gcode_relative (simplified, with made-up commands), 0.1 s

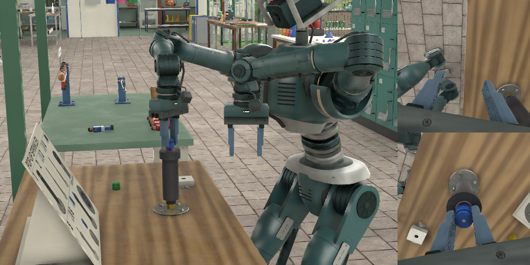R 471 -12 200, 0 1 -100, 94 34 0, 25. L 361 201 202, 1 0 -100, 85 -52 1, 60. Base. Camera 1275 1574 608, -48 -85 -21, -87 49 -1

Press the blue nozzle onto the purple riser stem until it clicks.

T1 G91 G1 X-1.2 Y0.4 Z-1.0 A0.0 B0.0 C0.0 S0.2
